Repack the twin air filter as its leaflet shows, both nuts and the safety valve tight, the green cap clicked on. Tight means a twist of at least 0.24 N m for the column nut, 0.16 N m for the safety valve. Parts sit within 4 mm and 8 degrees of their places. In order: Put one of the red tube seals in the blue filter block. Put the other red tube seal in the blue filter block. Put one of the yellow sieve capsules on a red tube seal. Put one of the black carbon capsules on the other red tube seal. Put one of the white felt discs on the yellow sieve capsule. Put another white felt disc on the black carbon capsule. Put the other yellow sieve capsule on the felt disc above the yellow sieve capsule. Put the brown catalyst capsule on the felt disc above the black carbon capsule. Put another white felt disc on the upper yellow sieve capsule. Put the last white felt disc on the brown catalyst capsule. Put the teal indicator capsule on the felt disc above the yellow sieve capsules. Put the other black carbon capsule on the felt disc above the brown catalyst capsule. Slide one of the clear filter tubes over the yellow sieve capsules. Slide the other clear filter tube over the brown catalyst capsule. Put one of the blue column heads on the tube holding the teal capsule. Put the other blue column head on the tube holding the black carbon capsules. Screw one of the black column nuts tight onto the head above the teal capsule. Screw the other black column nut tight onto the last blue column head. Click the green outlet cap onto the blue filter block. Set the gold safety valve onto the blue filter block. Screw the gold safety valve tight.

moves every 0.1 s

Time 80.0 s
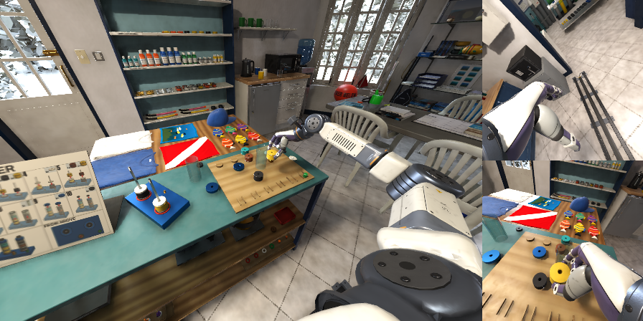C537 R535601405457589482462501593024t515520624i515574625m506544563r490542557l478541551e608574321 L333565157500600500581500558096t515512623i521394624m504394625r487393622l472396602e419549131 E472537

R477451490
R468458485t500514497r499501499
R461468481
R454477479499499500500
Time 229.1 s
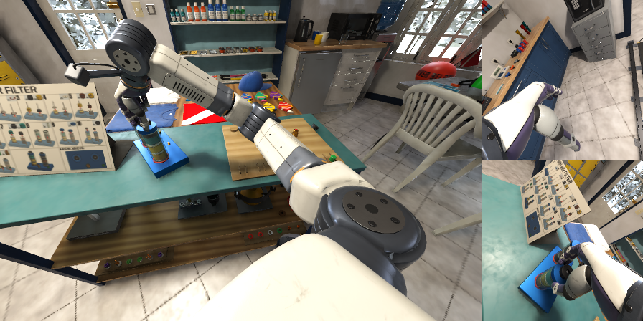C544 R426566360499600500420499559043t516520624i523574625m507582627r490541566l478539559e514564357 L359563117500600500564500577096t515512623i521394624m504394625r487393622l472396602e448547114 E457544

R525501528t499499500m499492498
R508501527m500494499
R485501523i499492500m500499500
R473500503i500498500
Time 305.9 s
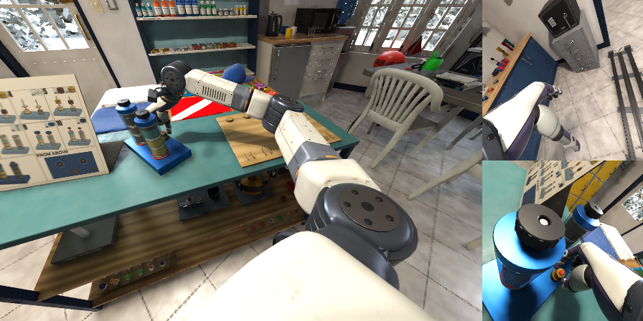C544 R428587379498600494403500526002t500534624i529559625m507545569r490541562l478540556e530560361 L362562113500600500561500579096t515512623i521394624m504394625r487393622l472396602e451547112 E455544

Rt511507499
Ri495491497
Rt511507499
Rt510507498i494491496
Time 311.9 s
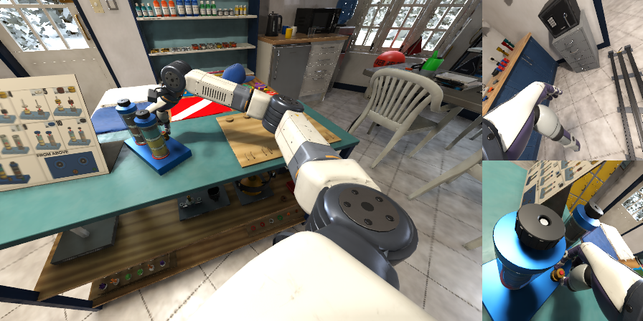C544 R428587379498600493403500526000t503538624i527557625m507545569r490541562l478540556e530560361 L362562113500600500561500579096t515512623i521394624m504394625r487393622l472396602e451547112 E455544

Rt510506499i495492497
Rt511506499i495492497
Rt511507498i495491496
Rt512508497i495490496
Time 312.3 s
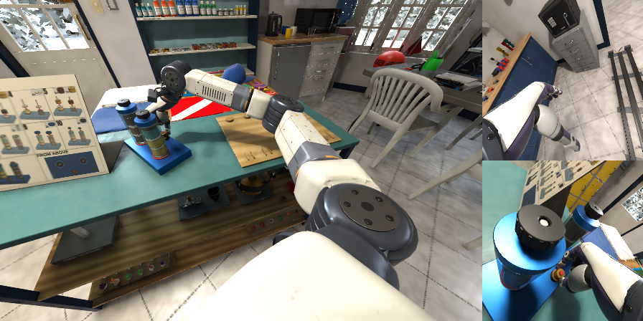C544 R428587379498600494403500526003t506534625i523560626m507545569r490541562l478540556e530560361 L362562113500600500561500579096t515512623i521394624m504394625r487393622l472396602e451547112 E455544

Rt511510496i495489496
Rt511512496i496489496
hold
hold
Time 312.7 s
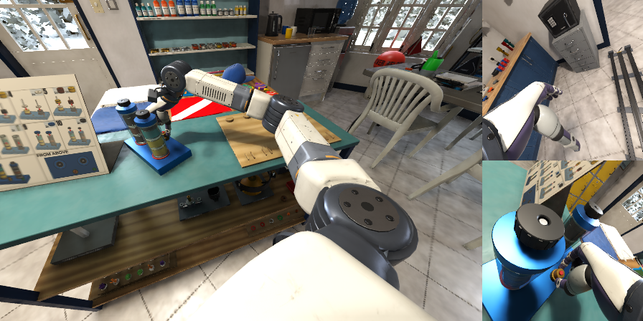C544 R428587379498600494403500526008t513531625i517562626m507545569r490541562l478540556e530560361 L362562113500600500561500579096t515512623i521394624m504394625r487393622l472396602e451547112 E455544

Rt502498500i498502500
Rt502495500i498505500
Rt500496499i499504499
Rt494498499i505502499
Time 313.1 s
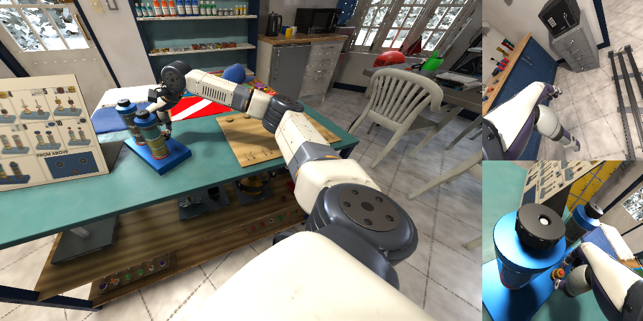C544 R428587379498600494403500526013t515527624i515566625m507545569r490541562l478540556e530560361 L362562113500600500561500579096t515512623i521394624m504394625r487393622l472396602e451547112 E455544

Rt488503500i511498500
R500500500t486506500i513494500
Rt491508500i509493500
Rt499509499i502492499
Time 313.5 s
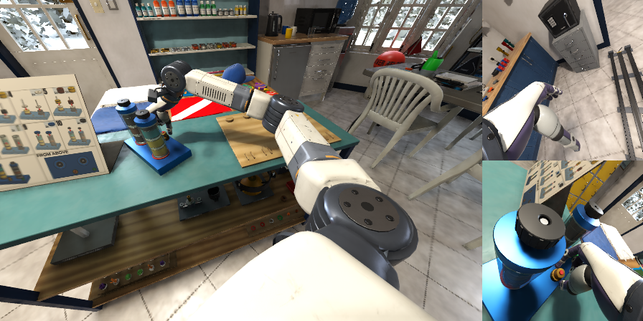C544 R428587379498600494403500526006t500532624i529561625m507545569r490541562l478540556e530560361 L362562113500600500561500579096t515512623i521394624m504394625r487393622l472396602e451547112 E455544

Rt507511499i496489498
Rt510512499i494488497
Rt510507499i494491497
Rt510506499
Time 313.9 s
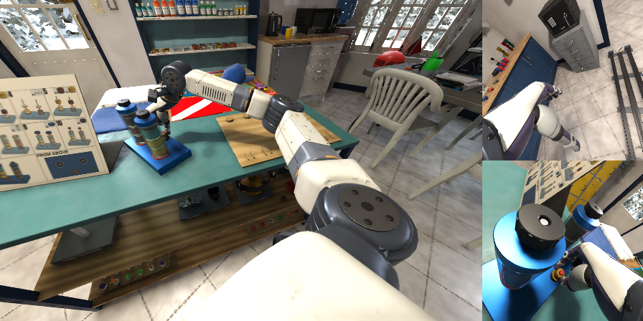C544 R428587379498600494403500526000t503537624i527557626m507545569r490541562l478540556e530560361 L362562113500600500561500579096t515512623i521394624m504394625r487393622l472396602e451547112 E455544

Rt511506498i495491496
Ri495491496
Rt511509497i494491496
Rt512510497i494490496
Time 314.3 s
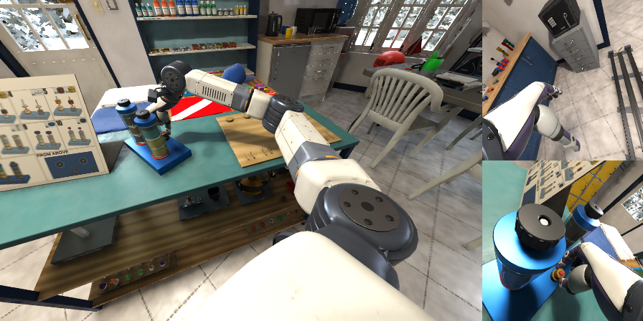C544 R428587379498600493403500526003t506534624i524560626m507545569r490541562l478540556e530560361 L362562113500600500561500579096t515512623i521394624m504394625r487393622l472396602e451547112 E455544

Rt512511496i495489496
hold
Rt508513496
Rt504499500i499501500
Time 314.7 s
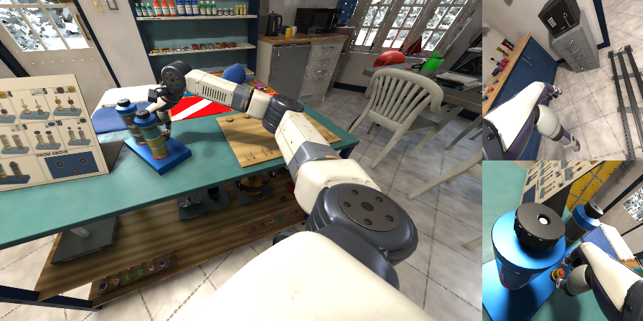C544 R428587379498600494403500526008t514531624i516562626m507545569r490541562l478540556e530560361 L362562113500600500561500579096t515512623i521394624m504394625r487393622l472396602e451547112 E455544

Rt503496500i499504500
Rt502496500i499504500
Rt496497500i503502500
Rt489501500i509499500
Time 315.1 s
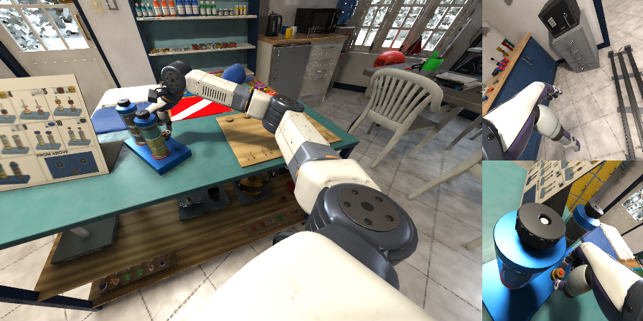C544 R428587379498600494403500526014t515527624i516566626m507545569r490541562l478540556e530560361 L362562113500600500561500579096t515512623i521394624m504394625r487393622l472396602e451547112 E455544

Rt486505500i513495500
Rt487507499i511494499
Rt495508499i504493499
Rt504510499i497490498
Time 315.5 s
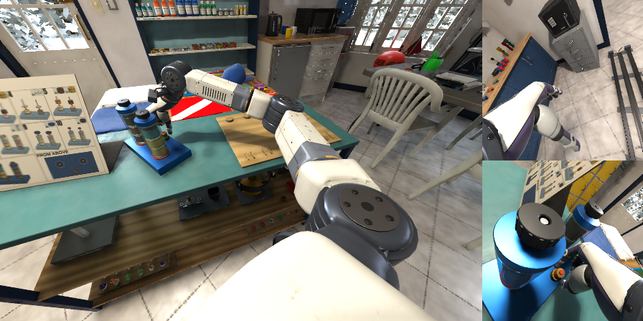C544 R428587379498600494403500526004t500533624i530560625m507545569r490541562l478540556e530560361 L362562113500600500561500579096t515512623i521394624m504394625r487393622l472396602e451547112 E455544

Rt510512499i494488497
Rt511507500
Ri495491497
Rt511506499
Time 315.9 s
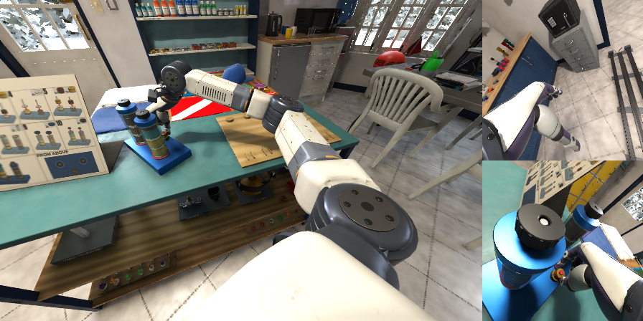C544 R428587379498600494403500526000t504536624i527558626m507545569r490541562l478540556e530560361 L362562113500600500561500579096t515512623i521394624m504394625r487393622l472396602e451547112 E455544

Rt511507498i494491496
Rt511508497i494491496
Rt512509497i494490496
Rt511510496i495489495
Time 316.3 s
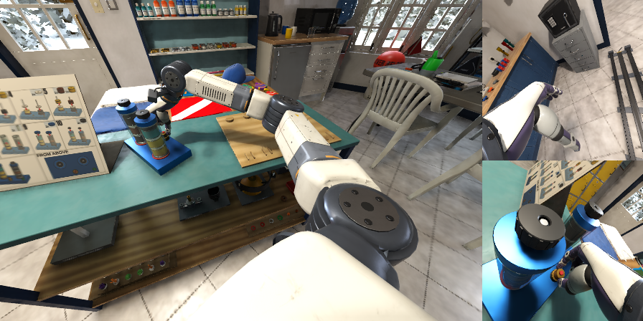C544 R428587379498600494403500526005t508533624i521561626m507545569r490541562l478540556e530560361 L362562113500600500561500579096t515512623i521394624m504394625r487393622l472396602e451547112 E455544

Rt511512496i496488496
Ri498488496
Rt504500500i498501500
Rt502497500i499503500
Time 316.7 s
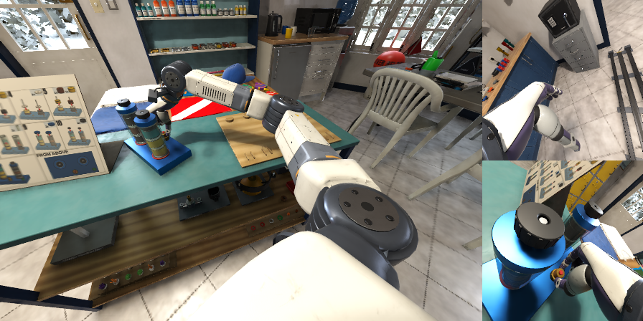C544 R428587379498600494403500526008t514531624i516562626m507545569r490541562l478540556e530560361 L362562113500600500561500579096t515512623i521394624m504394625r487393622l472396602e451547112 E455544

Rt502496500i499504500
Rt499497500i501503500
Rt493499500i507501500
Rt487503500i512497500
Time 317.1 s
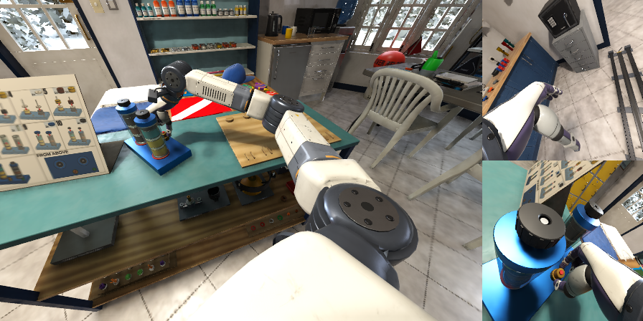C544 R428587379498600494403500526014t513527624i517567626m507545569r490541562l478540556e530560361 L362562113500600500561500579096t515512623i521394624m504394625r487393622l472396602e451547112 E455544

Rt486507500i513493500
Rt492508499i507492499
Rt501510499i500491498
Rt508511499i495489497
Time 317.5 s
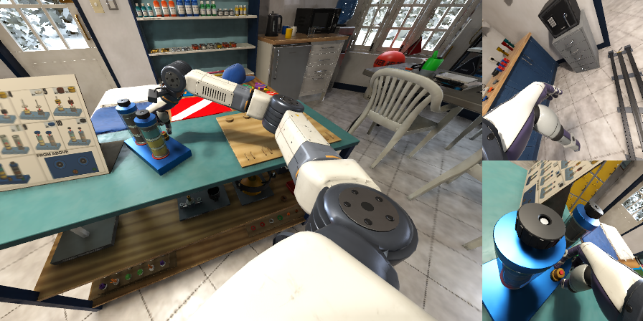C544 R428587379498600494403500526003t500534624i529559625m507545569r490541562l478540556e530560361 L362562113500600500561500579096t515512623i521394624m504394625r487393622l472396602e451547112 E455544

Rt510511498i494488496
Rt510506499i494491497
Rt510506499
Rt511507499i495491497
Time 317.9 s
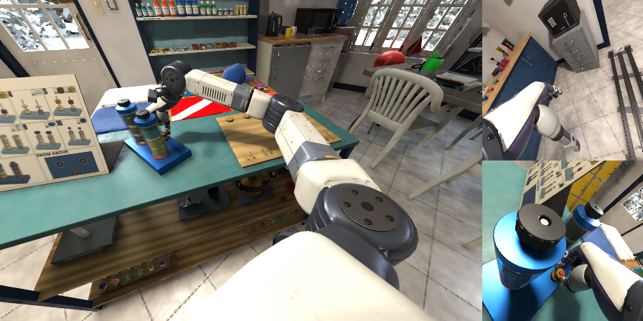C544 R428587379498600494403500526001t504536624i526558626m507545569r490541562l478540556e530560361 L362562113500600500561500579096t515512623i521394624m504394625r487393622l472396602e451547112 E455544

Rt511508498i495491496
Rt511509497i494491496
Rt512510496i494490495
Rt511511496i495489496
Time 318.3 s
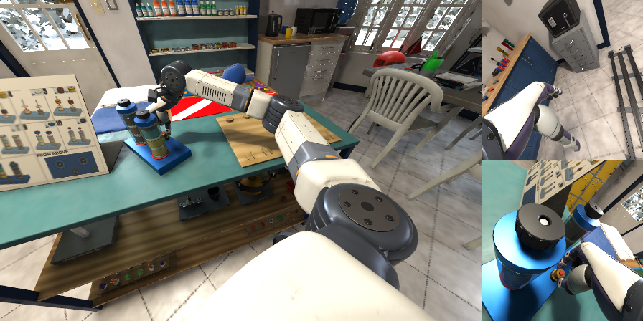C544 R428587379498600493403500526006t509532624i520561626m507545569r490541562l478540556e530560361 L362562113500600500561500579096t515512623i521394624m504394625r487393622l472396602e451547112 E455544

hold
Rt508513496
Rt502499499i499502500
Rt501496499i499504500
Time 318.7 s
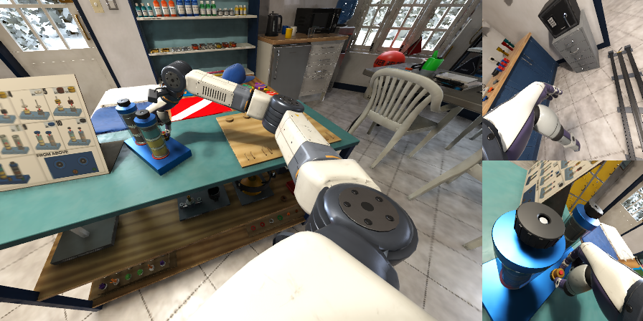C544 R428587379498600494403500526009t515530624i515563626m507545569r490541562l478540556e530560361 L362562113500600500561500579096t515512623i521394624m504394625r487393622l472396602e451547112 E455544

R500500499t500496500i499504500
Rt495498500i504502500
Rt489501500i510499500
Rt486506500i514495500
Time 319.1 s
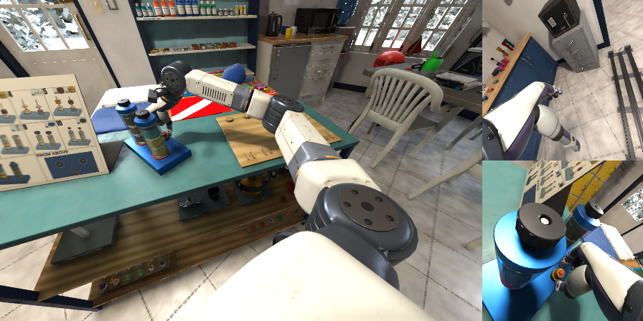C544 R428587379498600494403500526013t510527624i520566626m507545569r490541562l478540556e530560361 L362562113500600500561500579096t515512623i521394624m504394625r487393622l472396602e451547112 E455544

Rt489508500i510493500
Rt497509500i503492499
Rt505511499i496489498
Rt510512498i494488496
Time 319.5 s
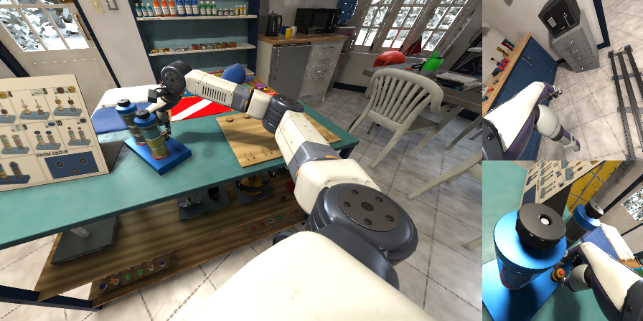C544 R428587379498600494403500526000t501537624i528557625m507545569r490541562l478540556e530560361 L362562113500600500561500579096t515512623i521394624m504394625r487393622l472396602e451547112 E455544

Rt511507499i495491497
Ri495491497
Rt510505499i495492497
Rt511506498i495491496
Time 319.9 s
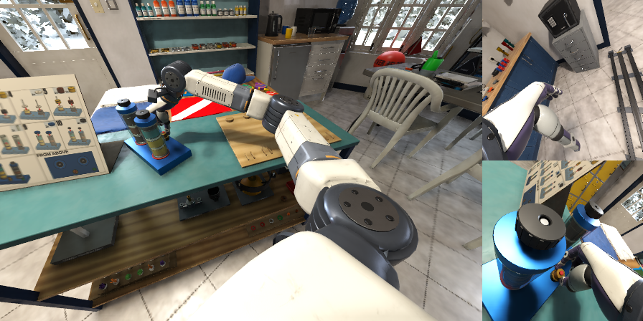C544 R428587379498600494403500526000t504537624i526558626m507545569r490541562l478540556e530560361 L362562113500600500561500579096t515512623i521394624m504394625r487393622l472396602e451547112 E455544

Ri494491496
Rt511509497i494490496
Rt511510497i495489496
Rt511512496i497488496
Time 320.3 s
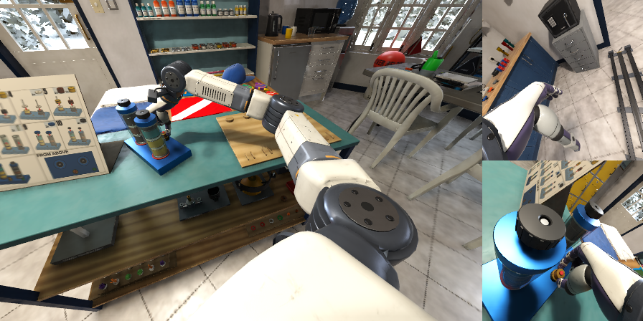C544 R428587379498600494403500526007t510532625i518562626m507545569r490541562l478540556e530560361 L362562113500600500561500579096t515512623i521394624m504394625r487393622l472396602e451547112 E455544

hold
Rt504500499i498501500
Rt502497500i499504500
Rt501496500i499505500
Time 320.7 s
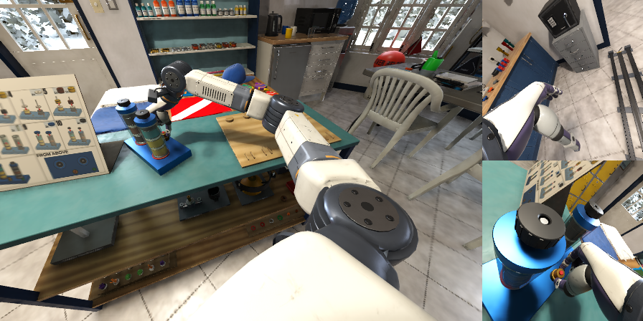C544 R428587379498600494403500526009t515530624i515563626m507545569r490541562l478540556e530560361 L362562113500600500561500579096t515512623i521394624m504394625r487393622l472396602e451547112 E455544

Rt498497500i502503500
Rt491500500i508500500
Rt486504500i512496500
R500500500t487507499i512493499
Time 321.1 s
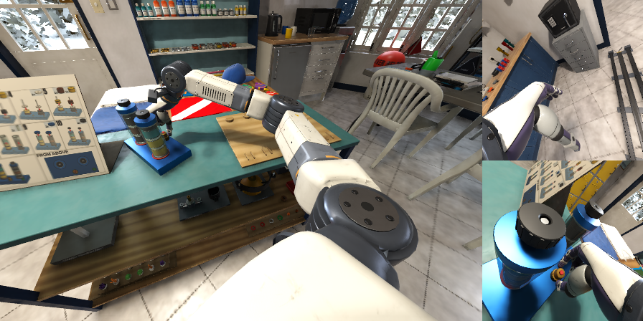C544 R428587379498600494403500526012t506528625i523565626m507545569r490541562l478540556e530560361 L362562113500600500561500579096t515512623i521394624m504394625r487393622l472396602e451547112 E455544

Rt494508499i506492499
Rt503510499i499491498
Rt509512499i494488497
Rt510511499i494488497
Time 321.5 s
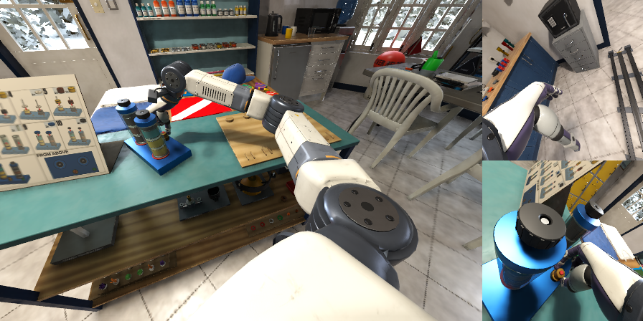C544 R428587379498600494403500526000t502537624i528557625m507545569r490541562l478540556e530560361 L362562113500600500561500579096t515512623i521394624m504394625r487393622l472396602e451547112 E455544

Rt510506499i495491497
Rt510506499
Rt511507498i495491496
Rt511508498i494491496
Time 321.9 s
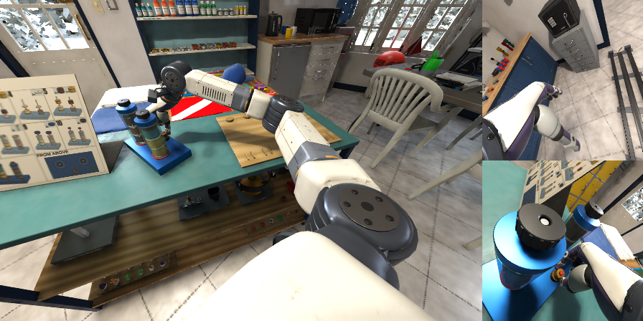C544 R428587379498600494403500526001t504536624i526558626m507545569r490541562l478540556e530560361 L362562113500600500561500579096t515512623i521394624m504394625r487393622l472396602e451547112 E455544

Rt512509497i494491496
Rt512510497i494490496
Rt512511496i496489496
hold
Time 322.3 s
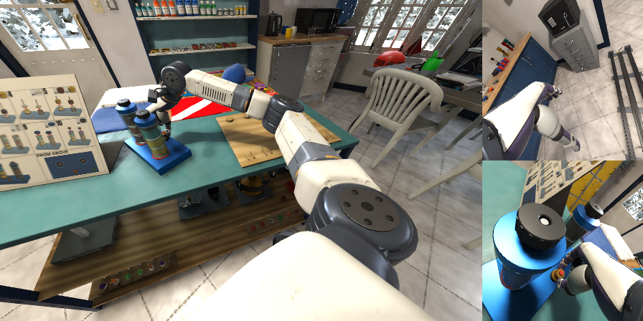C544 R428587379498600494403500526007t511531624i517562626m507545569r490541562l478540556e530560361 L362562113500600500561500579096t515512623i521394624m504394625r487393622l472396602e451547112 E455544

Rt509513496
Rt503498500i498502500
Rt502495500i498505500
Rt500496500i500504500
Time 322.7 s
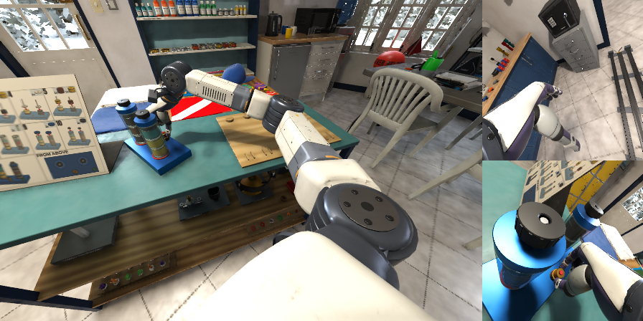C544 R428587379498600494403500526011t515529624i515565626m507545569r490541562l478540556e530560361 L362562113500600500561500579096t515512623i521394624m504394625r487393622l472396602e451547112 E455544

Rt494498500i506502500
Rt488503500i511498500
Rt486507500i513494500
R500500500t490508499i508493499
